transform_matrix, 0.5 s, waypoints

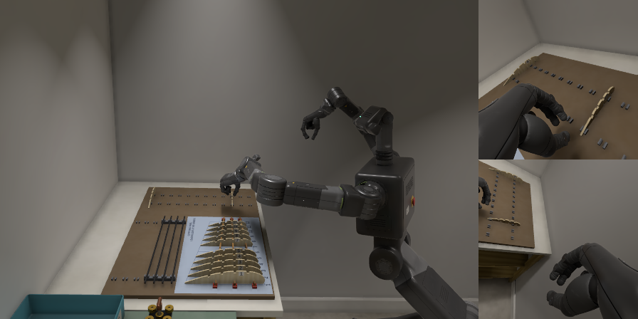R 431 -204 332, 0 0 -100, 100 0 0, 14, tips 15 32 125, 23 62 125, 7 61 125, -10 40 66, -22 40 59. L 665 103 96, 12 -32 -94, -99 -7 -10, 14, tips 15 -32 125, 24 -61 125, 6 -61 125, -10 -40 66, -21 -39 59. Base. Camera -242 1615 820, 48 -82 -31, -86 -51 4
right matrix: -0.001 1.000 -0.001 0.431 1.000 0.001 -0.003 -0.204 -0.003 -0.001 -1.000 0.332; gripper: 0.014; thumb: 0.015 0.032 0.125; index: 0.023 0.062 0.125; middle: 0.007 0.061 0.125; ring: -0.010 0.040 0.066; little: -0.022 0.040 0.059
left matrix: 0.030 -0.993 0.117 0.665 -0.943 -0.067 -0.325 0.103 0.330 -0.100 -0.939 0.096; gripper: 0.014; thumb: 0.015 -0.032 0.125; index: 0.024 -0.061 0.125; middle: 0.006 -0.061 0.125; ring: -0.010 -0.040 0.066; little: -0.021 -0.039 0.059
base: 0.000 0.000 0.000

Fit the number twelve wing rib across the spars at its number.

right matrix: -0.002 1.000 0.000 0.431 1.000 0.002 0.000 -0.205 0.000 0.000 -1.000 0.332; gripper: 0.015; thumb: 0.015 0.032 0.124; ring: -0.010 0.041 0.065; little: -0.021 0.040 0.059
left matrix: 0.472 -0.837 0.278 0.712 -0.777 -0.543 -0.319 0.016 0.418 -0.065 -0.906 0.068; gripper: 0.015; middle: 0.007 -0.061 0.126; ring: -0.010 -0.040 0.065
